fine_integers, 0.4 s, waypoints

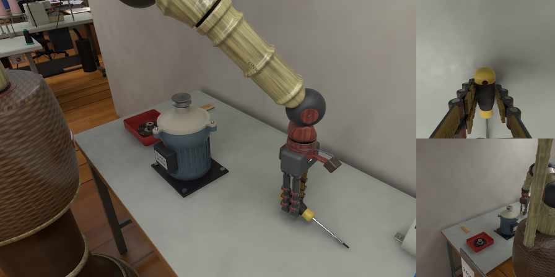R 693 -399 48, 1 -4 -100, 94 34 0, 31. Base. Camera 278 -806 623, 33 76 -55, 90 -43 -5
69321,-39867,4807,17906,25388,-426,3111,0,0,0

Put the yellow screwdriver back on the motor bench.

69047,-39029,2094,18110,25693,52,5225,5,2,1
